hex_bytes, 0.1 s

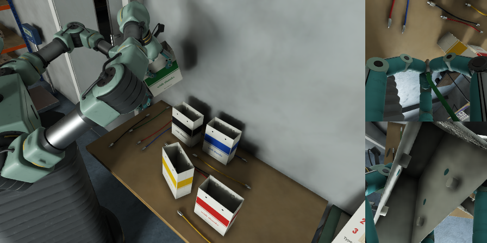R -70 462 803, 26 89 39, 49 22 -84, 65, tips 0 -50 146, 32 19 146, -28 21 145. L -150 711 843, 32 89 -33, 94 -25 24, 6, tips 0 14 132, 8 -5 132, -9 -6 132. Base. Camera 1801, 4 68 73, 100 -6 0

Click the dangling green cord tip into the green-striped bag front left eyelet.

800800800800800800A5D8008008008008008008008008008257FD7B97EF7EE862FFF800800800800800800800800800800800800
